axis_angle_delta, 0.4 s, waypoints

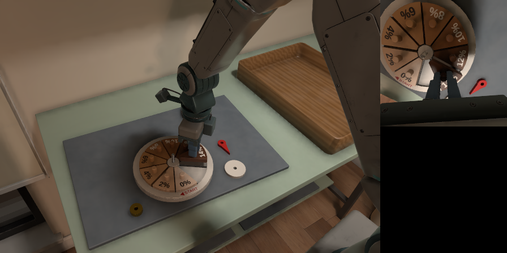R 516 7 70, 0 0 -100, 56 -83 0, 12. Base. Camera 110 333 639, 58 -44 -69, -59 -81 3

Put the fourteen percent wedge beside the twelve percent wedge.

position: 0.0 0.0 -0.6; gripper: 0.0
base: 0.0 0.0 0.0
